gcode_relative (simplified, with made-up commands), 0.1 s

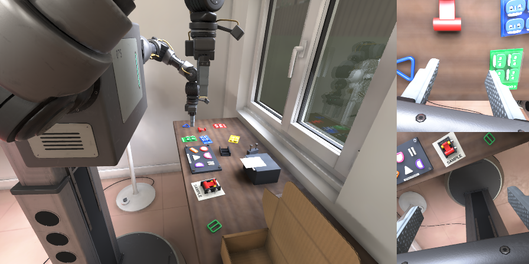R 315 34 429, 0 0 -100, 0 -100 0, 110. L 310 575 74, 0 0 -100, -10 -100 0, 61. Base. Camera 271 -495 555, 6 89 -45, 100 -6 2

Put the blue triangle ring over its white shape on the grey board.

T2 G91 G1 X-6.0 Y22.7 Z-0.1
